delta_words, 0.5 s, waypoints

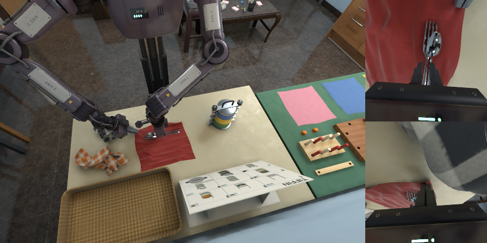R -249 823 423, 56 82 14, -25 1 97, 1. L -110 814 406, 0 100 0, -24 0 97, 16. Base. Camera 844, 1 86 51, 100 -1 0

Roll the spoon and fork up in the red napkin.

R right 0 close 1 L right 7 up 31 away 4 tipaway 0 open 14
